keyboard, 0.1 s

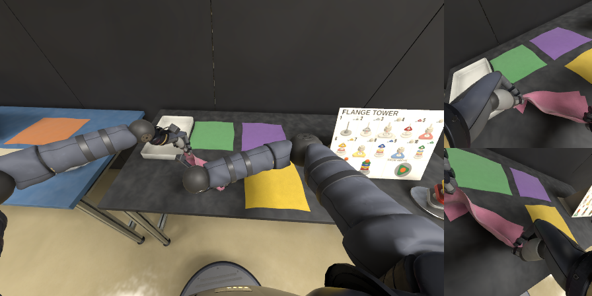R -30 536 313, -12 99 7, 68 3 73, 0, tips 15 39 125, 17 52 126, 6 45 63, -10 43 56, -22 41 51. L -143 473 434, 36 93 -11, -22 -3 -98, 0, tips 15 -43 126, 16 -56 127, 6 -45 63, -11 -43 55, -22 -42 51. Base. Head -8 46. Camera 580, 0 72 70, 100 0 0

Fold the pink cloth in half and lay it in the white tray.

R> d5 r7 w4 q2 l1
